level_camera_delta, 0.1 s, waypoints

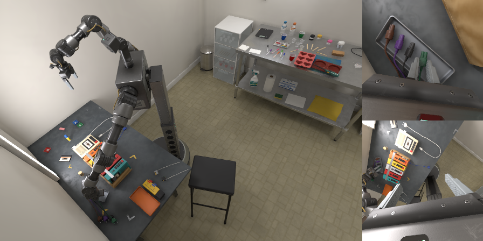R -834 854 1077, 0 100 0, -8 0 100, 110. L -778 1488 508, -24 93 26, 96 19 22, 18. Base. Camera 1511, -8 78 62, 100 10 0

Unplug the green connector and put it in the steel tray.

R500500500 L500500500500500500508 B500500500
